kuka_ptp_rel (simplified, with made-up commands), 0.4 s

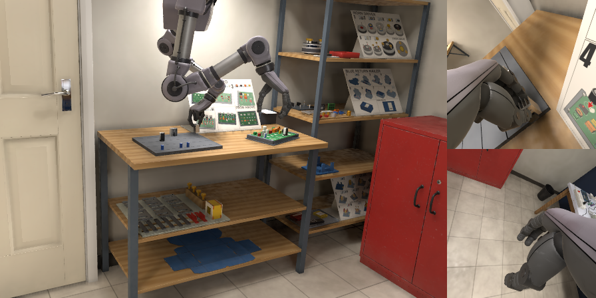R joints -15 3 140 0 -100 0, 313 -288 283, -21 -5 -98, 98 0 -21, 60, tips 15 9 125, 24 84 126, 5 84 125, -14 85 122, -36 84 110. L joints -43 36 105 50 -91 -149, 19 421 61, 0 0 -100, 89 45 0, 12, tips 15 -34 124, 22 -61 125, 5 -61 125, -12 -41 57, -27 -39 53. Torso joints 659. Base. Camera 146 -1788 564, 1 96 -27, 100 1 6

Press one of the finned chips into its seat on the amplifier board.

R: GRIP(60.2)
L: PTP_REL {A1 -4.65, A2 6.74, A3 6.87, A4 5.14, A5 2.99, A6 7.14}
L: GRIP(0.4)
